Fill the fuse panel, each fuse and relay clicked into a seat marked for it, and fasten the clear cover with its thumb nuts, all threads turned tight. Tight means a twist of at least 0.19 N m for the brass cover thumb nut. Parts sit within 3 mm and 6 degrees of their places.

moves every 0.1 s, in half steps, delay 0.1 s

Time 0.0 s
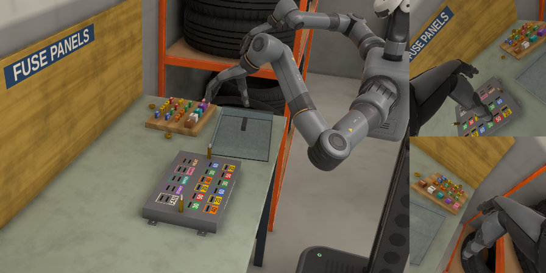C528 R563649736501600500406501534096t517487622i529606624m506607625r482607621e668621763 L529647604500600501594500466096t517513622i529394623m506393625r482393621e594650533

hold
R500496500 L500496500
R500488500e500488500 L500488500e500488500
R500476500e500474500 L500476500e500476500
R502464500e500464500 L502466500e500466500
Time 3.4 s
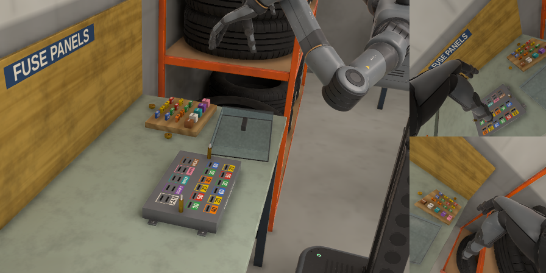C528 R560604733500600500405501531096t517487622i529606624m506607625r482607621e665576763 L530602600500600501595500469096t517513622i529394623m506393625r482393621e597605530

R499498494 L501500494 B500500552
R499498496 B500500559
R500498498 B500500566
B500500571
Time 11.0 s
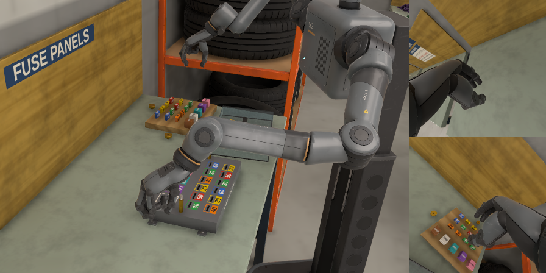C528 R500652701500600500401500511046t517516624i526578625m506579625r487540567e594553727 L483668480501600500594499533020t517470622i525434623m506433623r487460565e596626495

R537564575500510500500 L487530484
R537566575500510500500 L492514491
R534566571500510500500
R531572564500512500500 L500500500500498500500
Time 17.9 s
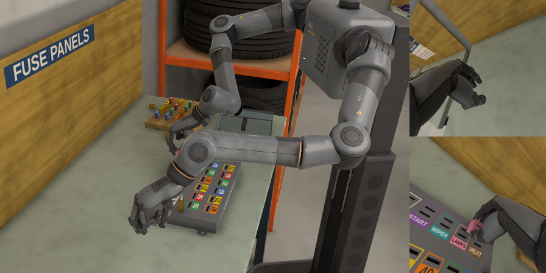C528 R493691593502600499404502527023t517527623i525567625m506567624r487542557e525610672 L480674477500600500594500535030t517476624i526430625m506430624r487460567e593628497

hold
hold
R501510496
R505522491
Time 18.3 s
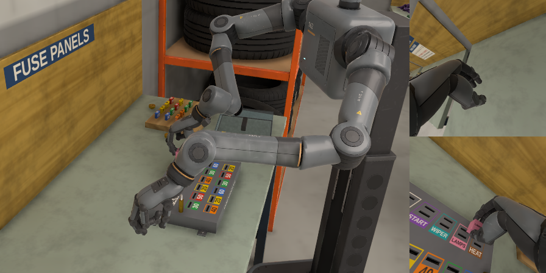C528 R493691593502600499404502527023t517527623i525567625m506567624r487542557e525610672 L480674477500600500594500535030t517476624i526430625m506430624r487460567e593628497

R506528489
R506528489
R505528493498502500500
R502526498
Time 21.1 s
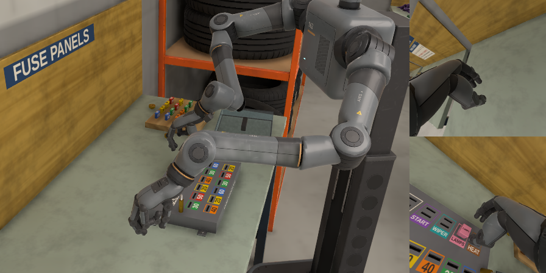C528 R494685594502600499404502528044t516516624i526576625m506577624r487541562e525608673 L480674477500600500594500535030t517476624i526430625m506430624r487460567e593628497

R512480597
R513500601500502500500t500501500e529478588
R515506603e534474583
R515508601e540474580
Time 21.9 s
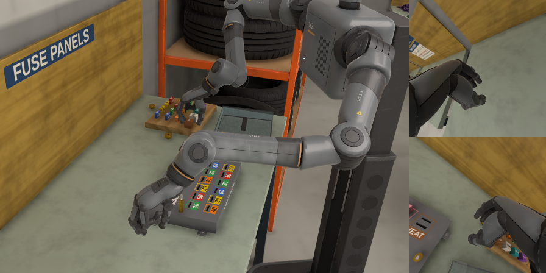C528 R500682638501600499404501528043t517517624i526576625m506577624r487541566e539596710 L480674477500600500594500535030t517476624i526430625m506430624r487460567e593628497

R515506603e567464560
R513508603e570462553
R513508601e571460547
R515506601500500502500e571460539
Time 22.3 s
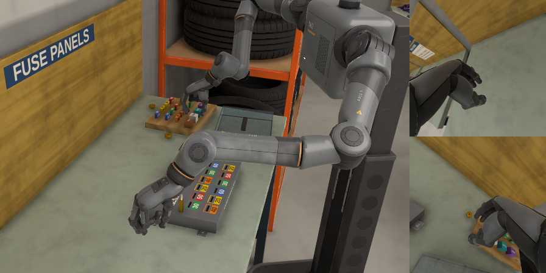C528 R502684661501600499404501529043t517517624i526576625m506577624r487541566e553588724 L480674477500600500594500535030t517476624i526430625m506430624r487460567e593627497

R515506603
R513506601502502500500
R513506601
R513506601
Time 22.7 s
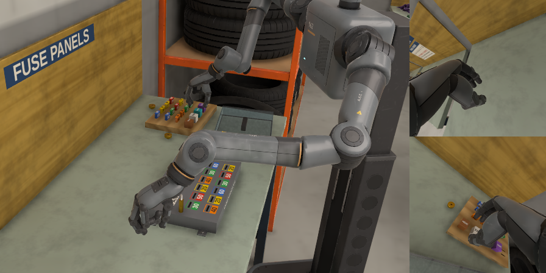C528 R505685683501600500405501530043t517517624i526576625m506577624r487541566e568580731 L480674477500600500594500535030t517476624i526430625m506430624r487460567e593628497

R513506603
R513508601
R514516597500502502500
R513524589
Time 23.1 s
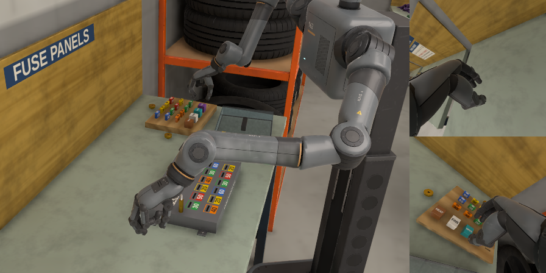C528 R508687706500600500405500530043t517517624i526576625m506577624r487541566e579572733 L480674477500600500594500535030t517476624i526430625m506430624r487460567e593628497

R509536565
R505544542
R501538520
R501524506
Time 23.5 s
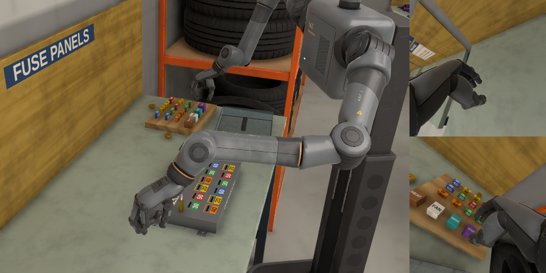C528 R510695719500600500405500531043t517517624i526576625m506577624r487541566e580574733 L480674477500600500594500535030t517476624i526430625m506430624r487460567e593628497

R500510498
hold
R500500500
hold
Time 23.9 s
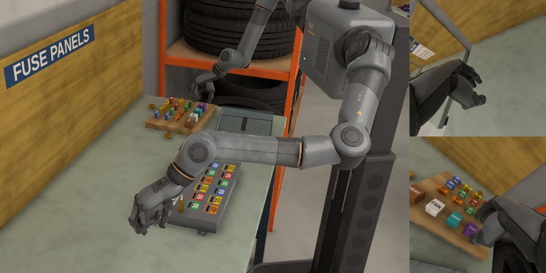C528 R509697719500600500405500531043t517517624i526576625m506577624r487541566e578576733 L480674477500600500594500535030t517476624i526430625m506430624r487460567e593628497

hold
hold
R500510500
R502518500
R500526500
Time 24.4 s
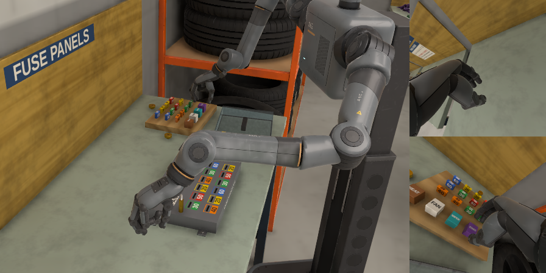C528 R509698719500600500405500531043t517517624i526576625m506577624r487541566e577576733 L480674477500600500594500535030t517476624i526430625m506430624r487460567e593628497

R498528500502500500500t500503500i500497500m500498500
R500522500t500505500i499494500m500495500
R502514502
R500506500t500504500i499494500m500495500
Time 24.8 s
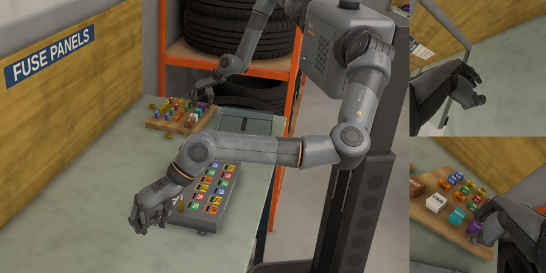C528 R509704719500600501405500530039t517519624i526574625m506575624r487541566e575580733 L480674477500600500594500535030t517476624i526430625m506430624r487460567e593628497

Rt500504500i499494500m500495500
Rt500504500i499494500m500495500
Rt500504500i499494500m500495500
Rt500499500i500499499m500495500
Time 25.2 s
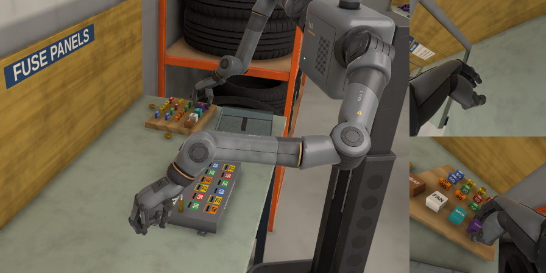C528 R509705719500600501405500531028t517523624i525567625m506569624r487541566e574581733 L480674477500600500594500535030t517476624i526430625m506430624r487460567e593628497

Rt501508498i500494498m500497499
R502500500t502525493i499487496m500491496r500500498
Rt504540484i498480493m500484492r500500497
Rt505542481i498478492m500482491
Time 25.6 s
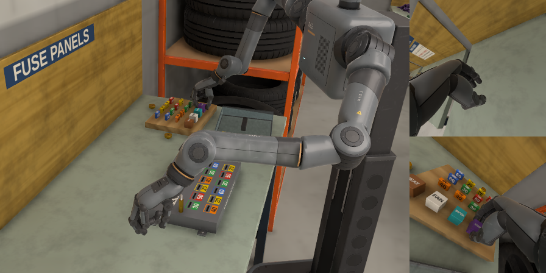C528 R509704719500600501405500531025t517524623i525566625m506566624r487541566e574581733 L480674477500600500594500535030t517476624i526430625m506430624r487460567e593628497

Rt506542481i498476491m500481491r500500497
R500498500r500500497
R500486500m500480491
R500468500r500500497
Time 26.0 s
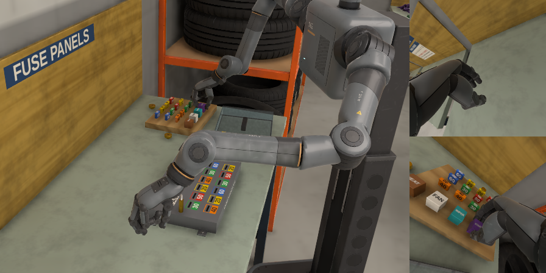C528 R509704719500600501405500531023t516526623i525565625m506566624r487541562e574581733 L480674477500600500594500535030t517476624i526430625m506430624r487460567e593628497

R500440498
R500418490
R496416462r500501498
R491432435
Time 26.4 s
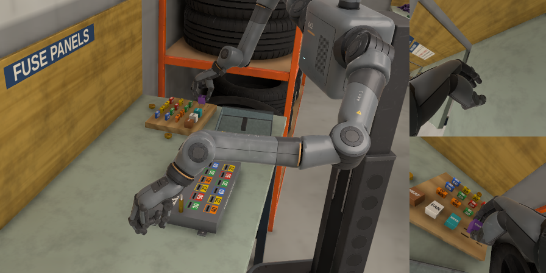C528 R509695719500600501405500531023t516526623i525565625m506566624r487541559e581572733 L480674477500600500594500535030t517476624i526430625m506430624r487460567e593628497

R483460414
R481484400r500501498
R480494394500498498500
R482496394e442532494
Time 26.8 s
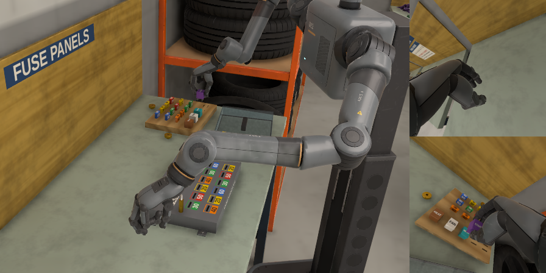C528 R507682700500600501405500531023t516526623i525565625m506566624r487542557e580571733 L480674477500600500594500535030t517476624i526430625m506430624r487460567e593628497

R484496393e435538489
R482494394e430538483
R484496395
R482494394
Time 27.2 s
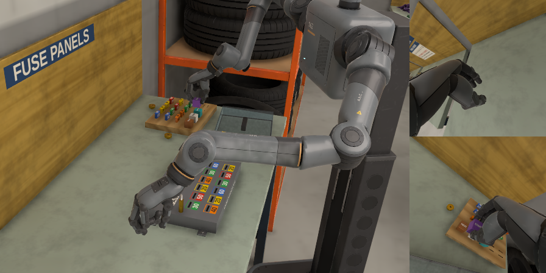C528 R503682677501600501405501530023t516526623i525565625m506566624r486543556e567579730 L480674477500600500594500535030t517476624i526430625m506430624r487460567e593628497

R482496396500498500500
R482496394
R482496396e426538444
R482494394e426534434
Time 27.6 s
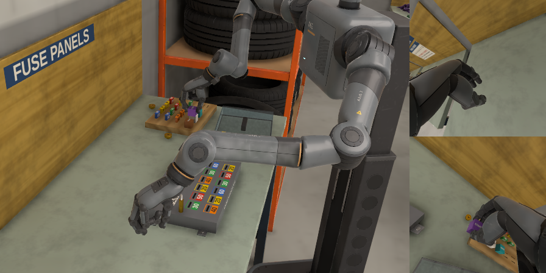C528 R499681653501600501404501529023t516526623i525565625m506566624r486543556e550589721 L480674477500600500594500535030t517476624i526430625m506430624r487460567e593628497

R482494396e434530432
R482494396498498500500e441530427
R482494394e446528420
R484496395e451526413
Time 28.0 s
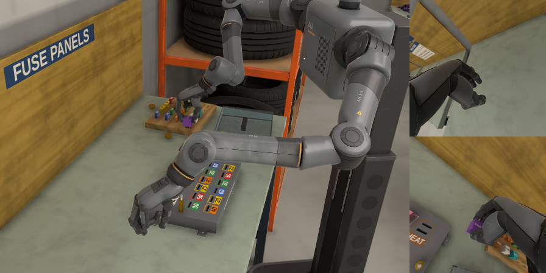C528 R496679630501600501404501528023t516526623i525565625m506566624r486543556e535596706 L480674477500600500594500535030t517476624i526430625m506430624r487460567e593628497

R484494395e459526412
R482494396t508541481e464520409
R482494394500498500500e472518407
R482494396e480516404
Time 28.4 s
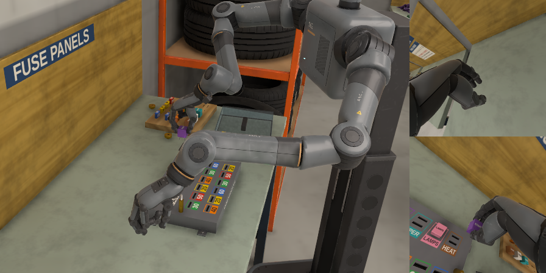C528 R492679606501600501404501528023t516526623i525565625m506566624r486543556e526602686 L480674477500600500594500535030t517476624i526430625m506430624r487460567e593628497

R484494395e485510401
R484496395e493510400
R482496396e501512400
R483502399498498502500e510512401
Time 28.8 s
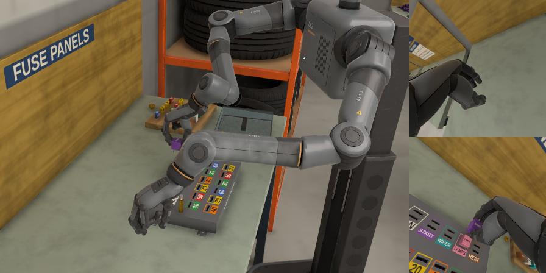C528 R489678583502600501404501528023t518526623i525566625m506566624r486543556e523605663 L480674477500600500594500535030t517476624i526430625m506430624r487460567e593628497

R486532415e519522410
R489558437498498500500e526532425
R494570466e524536451
R496566490e518530475
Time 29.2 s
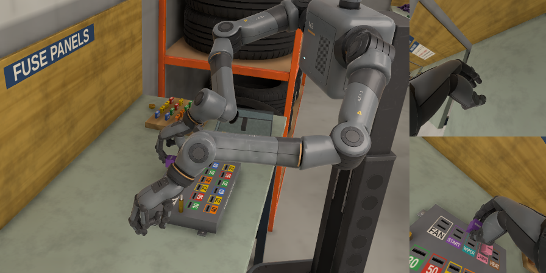C528 R486684564502600501404501527023t518526623i525566625m506566624r486543556e527609643 L480674477500600500594500535030t517476624i526430625m506430624r487460567e593628497

R499550504
R501530504
hold
R500504502
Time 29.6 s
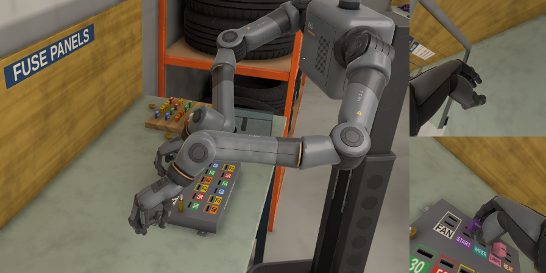C528 R486695562501600500404501527023t518526623i525566625m506566624r486543556e530615639 L480674477500600500594500535030t517476624i526430625m506430624r487460567e593628497

hold
R500500500
hold
Rt505541481
R500500500
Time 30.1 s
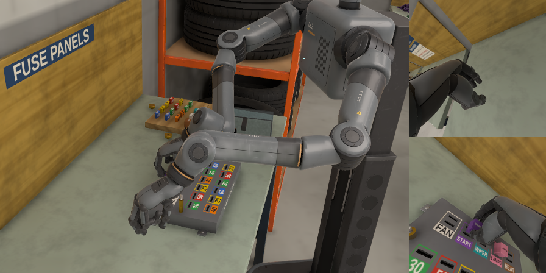C528 R486695562501600500404501526023t518526623i525566625m506566624r486543556e530615639 L480674477500600500594500535030t517476624i526430625m506430624r487460567e593628497

R502510500500498500500
R504520501498496502500
R504524501
R500524502500500500500
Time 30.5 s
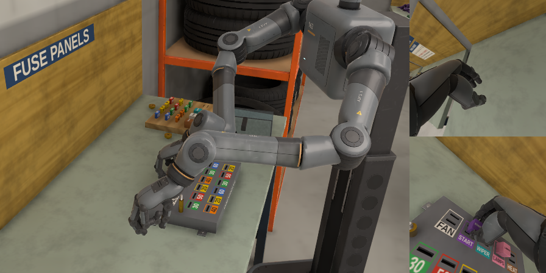C528 R486698562500600500403500525023t517526623i525565625m506566624r486543556e531616639 L480674477500600500594500535030t517476624i526430625m506430624r487460567e593628497

R500528502
R500530500
R500534502
R500532502
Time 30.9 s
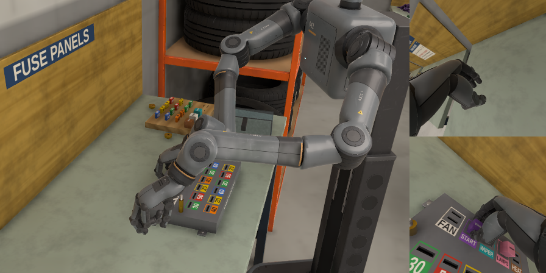C528 R486701562500600500403500525023t517526623i525565625m506566624r486543556e533618638 L481674477500600500594500535030t517476624i526430625m506430624r487460567e593628497

R500534502
R500532502
R500518502
R500506502
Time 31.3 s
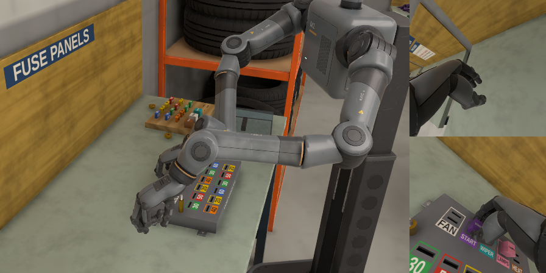C528 R486701562499600499403500525023t517526623i525565625m506566624r486543556e533619638 L481674477500600500594500535030t517476624i526430625m506430624r487460567e593628497

R500504502
R500504502
hold
hold
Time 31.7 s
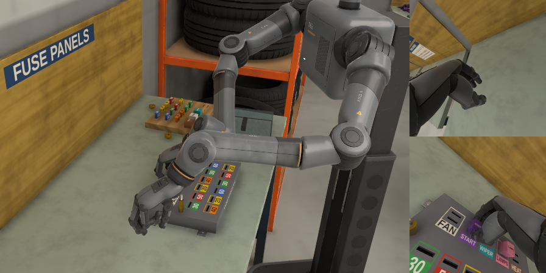C528 R486701562500600500403500525023t517526623i525565625m506566624r486543556e532618639 L480674477500600500594500535030t517476624i526430625m506430624r487460567e593628497

Rt503532488i499482494m500486494
R500502500t501512497i499494498m500495498
R500500500t500499500i500501500m500501500
Rt500499500i500501500m500501500
R500498500t500499500i500502500m500501500
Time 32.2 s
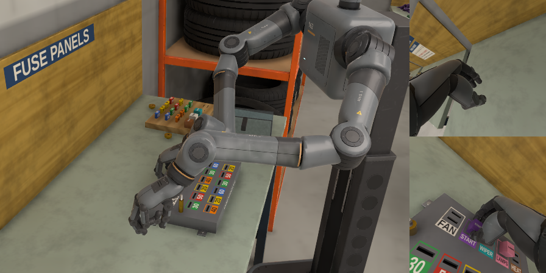C528 R486701562500600500403501525027t517524623i525567625m506567624r486543556e532618638 L480674477500600500594500535030t517476624i526430625m506430624r487460567e593628497

R500494502t500499500i500502500m500502500
R500480502t500495500i501506500m500506500r500499502e491484506
R500460502t500491500i501509500m500511500r500499505e484472511
R502432510t500494500i501507500m500508500r500498508
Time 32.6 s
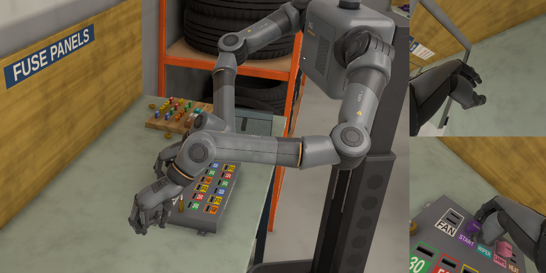C528 R486698563500600500403500525034t517521623i526571625m506571624r487542557e531617639 L480674477500600500594500535030t517476624i526430625m506430624r487460567e593628497

R504416524t500498500m500503500
R507428554r500499505
R512454583r500500503e475468590
R515482599e484476598
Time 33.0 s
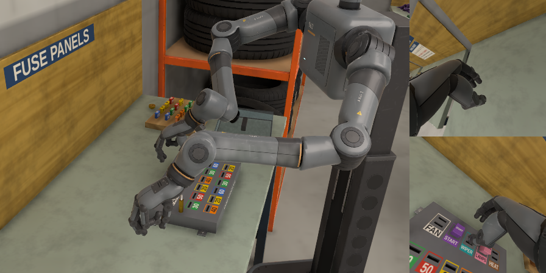C528 R487683571500600499403500525043t517517623i526577625m506577624r487540565e525609649 L480674476500600500594500535030t517476624i526430625m506430624r487460567e593628497

R514498605500502500500e495486600
R516506607r500500501e505492599
R516506605e510486594
R516506605502502498500
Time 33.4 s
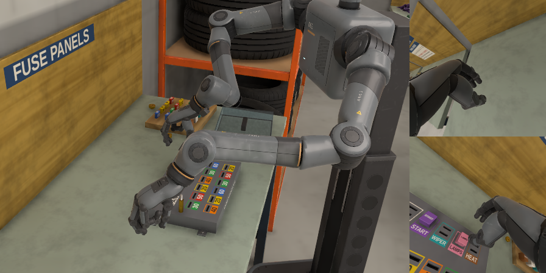C528 R490682594500600499403500526043t517517623i526577625m506576624r487540566e524605671 L480674477500600500594500535030t517476624i526430625m506430624r487460567e593628497

R518506606
R518506604502502500500
R516506605e535474585
R516506605500502500500e540470580
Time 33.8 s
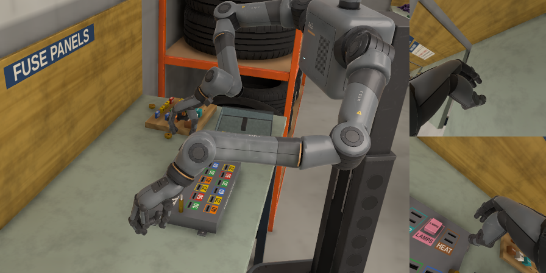C528 R494683617500600500404500527043t517517623i526577625m506576624r487540567e529602692 L480674477500600500594500535030t517476624i526430625m506430624r487460567e593628497

R515506603e548472579
R515506603e553470574
R516506605
R516504605502502500500
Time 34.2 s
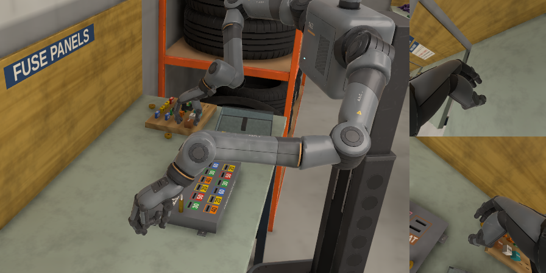C528 R497684640500600499404500528043t517517623i526577625m506576624r487540567e539595710 L480674477500600500594500535030t517476624i526430625m506430624r487460567e593628497

R516506605
R515506603500502500500
R515506603
R515504603
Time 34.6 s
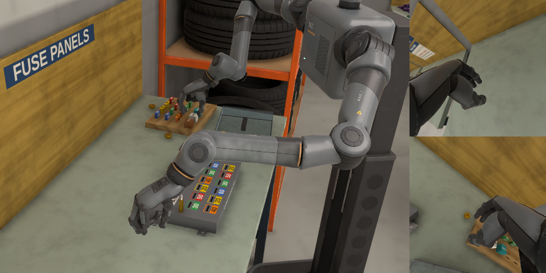C528 R500685663500600500404500529043t517517623i526577625m506576624r487540567e554588724 L480674477500600500594500535030t517476624i526430625m506430624r487460567e593628497

R515504603500502500500
R515506603
R516508605
R515514601500502500500
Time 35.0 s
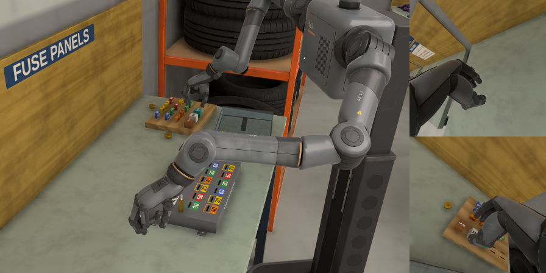C528 R502686683500600500404500530043t517517623i526577625m506576624r487540567e569580731 L480674477500600500594500535030t517476624i526430625m506430624r487460567e593628497

R513522591
R510536569
R506544546
R501538520
